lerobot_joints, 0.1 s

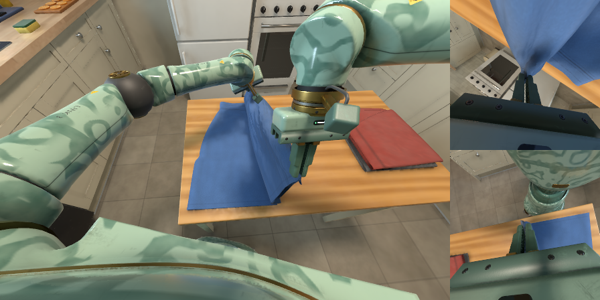R joints 123 26 -103 116 -84 110 -148, 328 -103 226, -45 -14 -88, -27 96 -2, 5. L joints 89 10 -85 63 63 -64 106, 735 23 107, 66 -17 -74, -26 87 -43, 5. Torso joints 239. Base. Camera 177 13 498, 52 11 -85, 20 -98 0
{"right_j1.pos": 123.2, "right_j2.pos": 26.4, "right_j3.pos": -102.6, "right_j4.pos": 115.8, "right_j5.pos": -84.3, "right_j6.pos": 110.4, "right_j7.pos": -147.8, "right_grip.pos": 4, "left_j1.pos": 88.8, "left_j2.pos": 10.1, "left_j3.pos": -85.0, "left_j4.pos": 62.7, "left_j5.pos": 63.3, "left_j6.pos": -64.0, "left_j7.pos": 105.9, "left_grip.pos": 4, "t1.pos": 238.9, "forward.pos": 0.0, "left.pos": 0.0, "turn_left.pos": 0.0}

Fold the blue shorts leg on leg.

{"right_j1.pos": 120.2, "right_j2.pos": 22.1, "right_j3.pos": -102.8, "right_j4.pos": 115.1, "right_j5.pos": -85.2, "right_j6.pos": 107.4, "right_j7.pos": -143.0, "right_grip.pos": 0, "left_j1.pos": 88.1, "left_j2.pos": 11.7, "left_j3.pos": -85.6, "left_j4.pos": 64.1, "left_j5.pos": 62.4, "left_j6.pos": -62.6, "left_j7.pos": 106.3, "left_grip.pos": 4, "t1.pos": 239.0, "forward.pos": -0.1, "left.pos": 0.1, "turn_left.pos": 0.0}
